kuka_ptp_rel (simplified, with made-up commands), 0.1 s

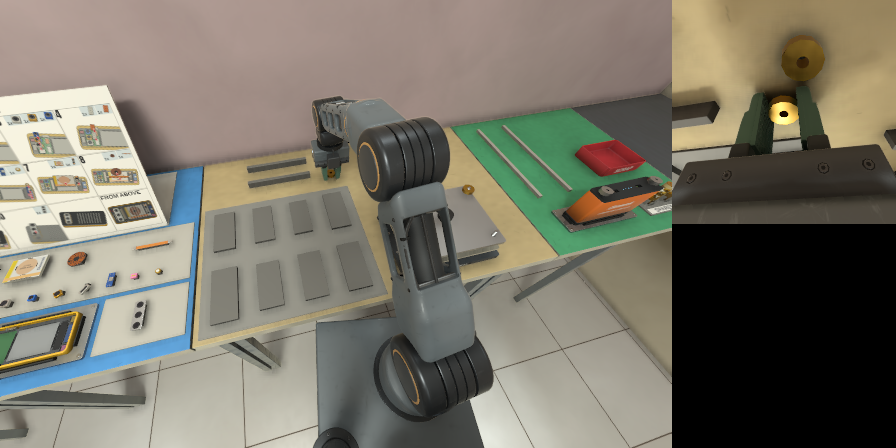R joints -14 39 77 0 64 5, 585 136 11, 0 0 -100, 17 -99 0, 26. Torso joints 385. Base. Head -4 54. Camera 13 161 548, 58 -4 -81, -7 -100 0

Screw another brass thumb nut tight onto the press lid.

PTP_REL {A1 0.34, A2 -1.32, A3 0.69, A4 0.00, A5 0.66, A6 -1.34}
GRIP(19.8)
